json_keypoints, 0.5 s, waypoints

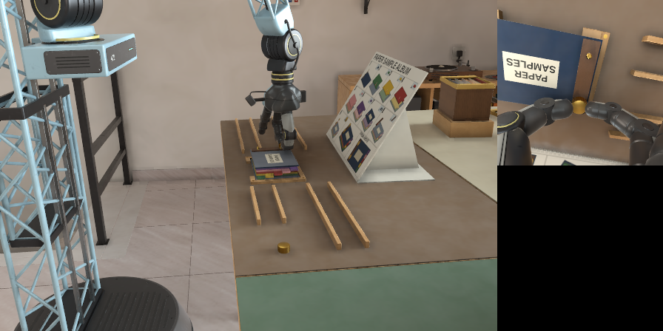R 616 -48 42, 0 0 -100, -20 98 0, 15, tips 0 -22 157, 30 126 155, 0 17 159, -30 126 155. Camera 526 -1330 448, -1 94 -34, 100 -1 -3
{"arm": {"points": [616.1, -47.8, 162.2, 619.8, -65.4, 42.3, 612.6, -30.7, 42.2], "thumb": [0.0, -21.8, 156.8], "index": [30.3, 126.0, 155.5], "middle": [0.0, 16.9, 158.7], "ring": [-30.3, 126.1, 155.2]}}

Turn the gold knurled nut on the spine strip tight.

{"arm": {"points": [618.1, -48.7, 161.1, 610.1, -55.2, 41.1, 626.4, -42.1, 41.1], "thumb": [0.0, -14.6, 152.9], "index": [30.3, 126.8, 155.7], "middle": [0.0, 4.6, 152.1], "ring": [-30.3, 125.8, 155.7]}}
